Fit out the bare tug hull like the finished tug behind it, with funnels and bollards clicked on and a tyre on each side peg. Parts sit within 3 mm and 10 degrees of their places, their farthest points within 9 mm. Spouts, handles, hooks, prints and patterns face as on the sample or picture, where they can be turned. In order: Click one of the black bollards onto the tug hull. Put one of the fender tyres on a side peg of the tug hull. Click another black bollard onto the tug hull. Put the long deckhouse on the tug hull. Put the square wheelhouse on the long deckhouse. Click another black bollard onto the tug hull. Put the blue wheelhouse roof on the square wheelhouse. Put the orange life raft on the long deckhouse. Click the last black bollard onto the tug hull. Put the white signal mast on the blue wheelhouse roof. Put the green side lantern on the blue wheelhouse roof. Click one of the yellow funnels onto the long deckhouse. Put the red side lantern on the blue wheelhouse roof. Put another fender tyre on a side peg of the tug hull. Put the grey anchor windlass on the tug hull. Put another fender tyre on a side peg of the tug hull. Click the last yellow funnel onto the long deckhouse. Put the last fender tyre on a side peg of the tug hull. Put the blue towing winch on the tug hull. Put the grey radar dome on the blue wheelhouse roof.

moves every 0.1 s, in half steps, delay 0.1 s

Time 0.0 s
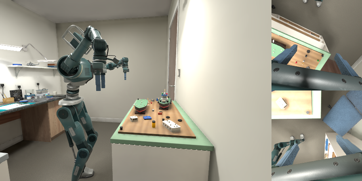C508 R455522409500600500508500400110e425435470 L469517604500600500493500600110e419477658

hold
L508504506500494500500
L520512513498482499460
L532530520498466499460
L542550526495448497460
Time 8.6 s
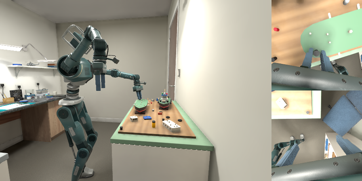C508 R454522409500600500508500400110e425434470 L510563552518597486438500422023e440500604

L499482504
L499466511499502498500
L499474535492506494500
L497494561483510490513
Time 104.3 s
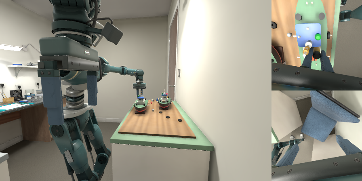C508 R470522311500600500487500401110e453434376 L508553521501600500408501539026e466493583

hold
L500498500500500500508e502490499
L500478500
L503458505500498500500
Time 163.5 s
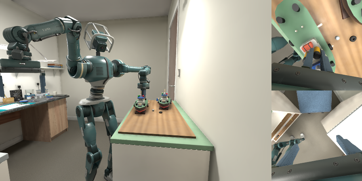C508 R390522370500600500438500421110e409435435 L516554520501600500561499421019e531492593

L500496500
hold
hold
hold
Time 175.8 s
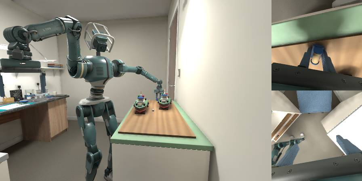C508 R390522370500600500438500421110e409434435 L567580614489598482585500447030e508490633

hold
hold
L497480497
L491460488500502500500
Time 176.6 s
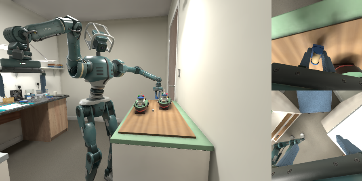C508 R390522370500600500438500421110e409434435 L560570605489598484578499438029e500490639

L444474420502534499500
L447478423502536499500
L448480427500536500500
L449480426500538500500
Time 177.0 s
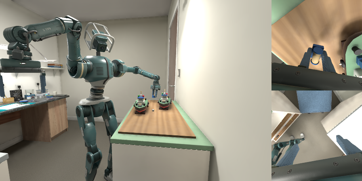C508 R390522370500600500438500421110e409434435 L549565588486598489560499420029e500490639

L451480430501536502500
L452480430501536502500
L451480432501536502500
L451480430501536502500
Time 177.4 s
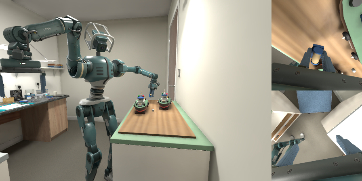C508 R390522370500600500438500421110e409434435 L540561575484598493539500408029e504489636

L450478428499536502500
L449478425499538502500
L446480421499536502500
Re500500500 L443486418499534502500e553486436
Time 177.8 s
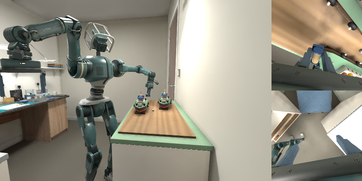C508 R390522370500600500438500421110e409434435 L528556558482598499510500400029e514488627

L443496418499532502500
L449508426499528502500
L462526450499518504500
L480536472501508502500
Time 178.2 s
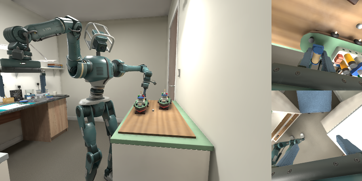C508 R390522370500600500438500421110e409434435 L517556542480598503487500401029e524486613

L493526489
L499510498
L501500502498500501500
hold
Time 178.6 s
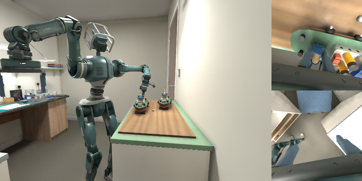C508 R390522370500600500438500421110e409434435 L515561540480598503486500401029e525487611

hold
L502504499
L502510501
L502514501
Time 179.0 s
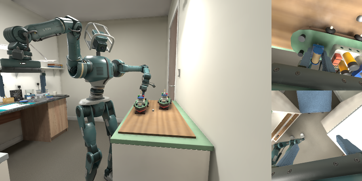C508 R390522370500600500438500421110e409434435 L515561540480598503486500401029e525487611

L501518502499500498500
L498520501
L499522502
L499518502
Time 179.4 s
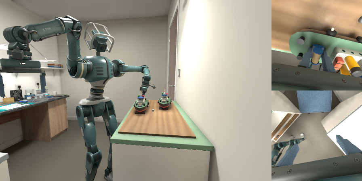C508 R390522370500600500438500421110e409434435 L515564540480598503485500401030e525488610

hold
hold
hold
hold
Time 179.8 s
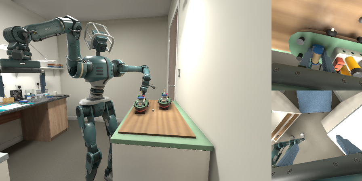C508 R390522370500600500438500421110e409434435 L515564540480598503485500401029e525488610

hold
hold
L500508500
L500502500500500500510
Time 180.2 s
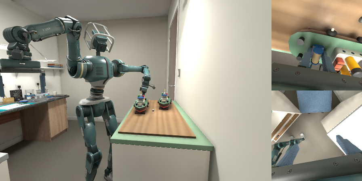C508 R390522370500600500438500421110e409434435 L515564540480598502485500401029e525488610

L500500500500500500507
hold
L499500498
L499496498500500500508
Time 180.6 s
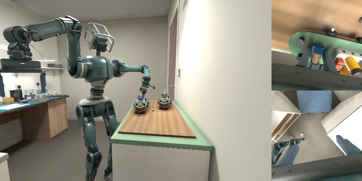C508 R390522370500600500438500421110e409434435 L515564540480598503485500401036e525488610

L502480499
L502458499
L505436495e496474507
L509424485499504498500
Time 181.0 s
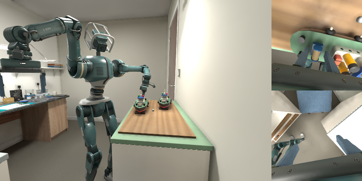C508 R390522370500600500438500421110e409434435 L515558540480598502486500401044e524486611

L525430462497516497500
L542448439494528493489
L554476422494540491500
L556500415493546489500
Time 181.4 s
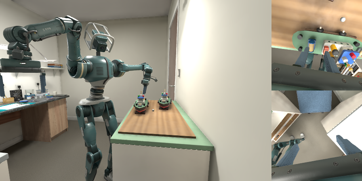C508 R390522370500600500438500421110e409434435 L520546533483599502475498403041e527482606

L557524417493550487500
L554542422493552487500
L545564434493550487500e512514429
L534582450494548487500e508526444
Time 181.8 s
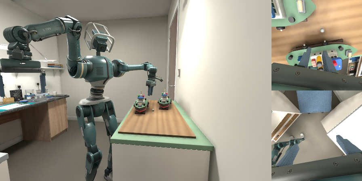C508 R390522370500600500438500421110e409434435 L532549515492600502442497418033e532483588

L523590469497540488500e506534459
L514590482498530492500
L506578492497516495500
L502558499
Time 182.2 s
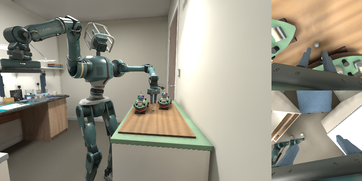C508 R390522370500600500438500421110e409435435 L537566507499600501421500438033e533489578

L501530502
L500510500500500500500
hold
hold
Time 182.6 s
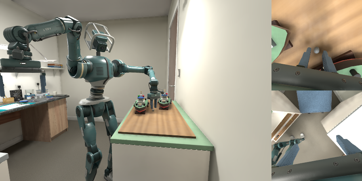C508 R390522370500600500438500421110e409434435 L538574507500600500420500440033e533492577

L501516502
L499530502
L498530501
L499520498
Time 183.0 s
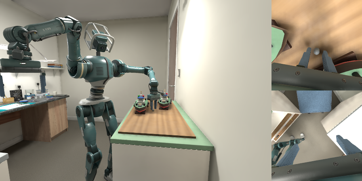C508 R390522370500600500438500421110e409434435 L538578507500600500420500440033e533495576

L500512500
hold
hold
L500500500500500500467
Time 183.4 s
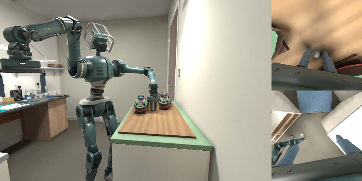C508 R390522370500600500438500421110e409434435 L538580507500600500420500440033e532495576

hold
hold
hold
hold
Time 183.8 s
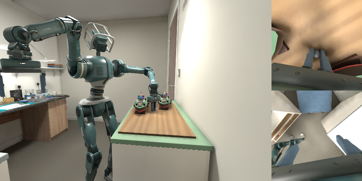C508 R390522370500600500438500421110e409434435 L538580507500600500420500440017e532495576

hold
hold
hold
L500482500
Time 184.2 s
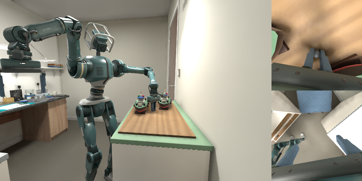C508 R390522370500600500438500421110e409434435 L538580507500600500420500440017e532495576

L500460500
L498436499
L494420500500504500500
L489408499500518500500
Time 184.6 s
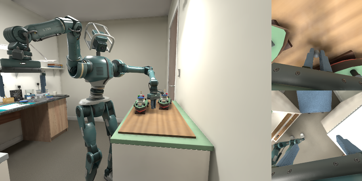C508 R390522370500600500438500421110e409434435 L537570507500600500420500440017e533490578

L482404496500534500500e500454506
L472406495502546499500e499454502
L459414492502554499500e498460499
L440430491501558502500e497466497
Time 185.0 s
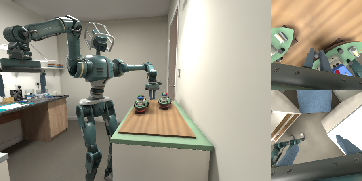C508 R390522370500600500438500421110e409434435 L534553506501600500409501459017e533483580

L424448487501556502500e498474484
L414474488500550500500
L418494487500542500500
L440514491501530502500
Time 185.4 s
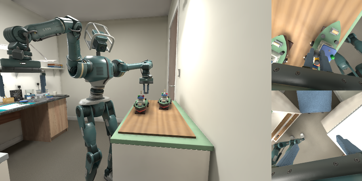C508 R390522370500600500438500421110e409434435 L519541504501600500400501498017e532477577

L465526495501516502500
L485522498500506500500
hold
hold
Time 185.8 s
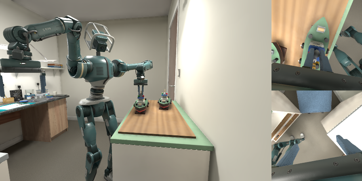C508 R390522370500600500438500421110e409434435 L510545503501600500401501513017e532479573

hold
L502504499
L502510501501500502500
L501514502
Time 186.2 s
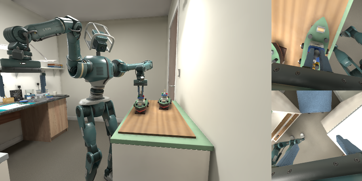C508 R390522370500600500438500421110e409434435 L510546503500600500401500513017e532479573

L500518500
L498520501
L499522502
L499518502
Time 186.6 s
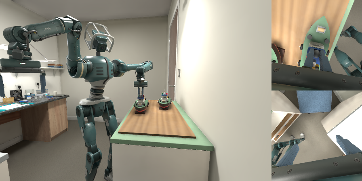C508 R390522370500600500438500421110e409434435 L510549503500600500401500513017e533481573

L499516502500500500500
hold
hold
hold
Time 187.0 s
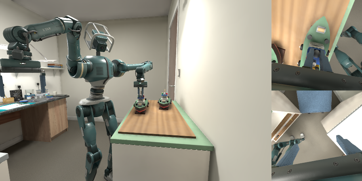C508 R390522370500600500438500421110e409434435 L510549503501600500401501513017e533481573

hold
L501508502
L500502500500500500510
L500500500500500500507
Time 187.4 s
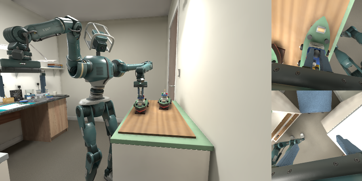C508 R390522370500600500438500421110e409434435 L510549503501600500401501513019e533481573

hold
hold
L500498500500500500508
L502490499
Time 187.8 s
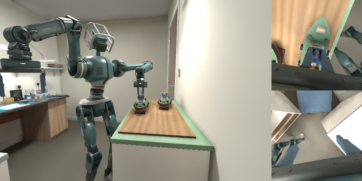C508 R390522370500600500438500421110e409434435 L510549503501600500401501513027e533481573

L502478499
L503468503
L505462511
L515462527
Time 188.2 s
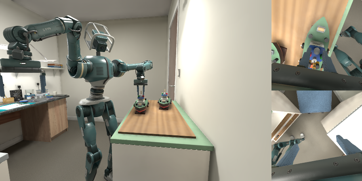C508 R390522370500600500438500421110e409434435 L510543504501600500401501513032e532478575

L524466545500500500540
L533472564500500500540e492490572
L540478574500500500540e487494584
L543482584501500502536e481502592
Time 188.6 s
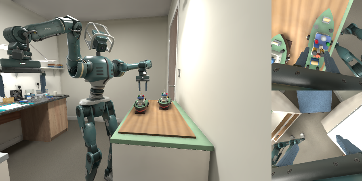C508 R390522370500600500438500421110e409434435 L517536516501600499401501513053e531476590

L547484591e474510596
L551484592e467514596
L549486592502502499500e462514593
L549484592
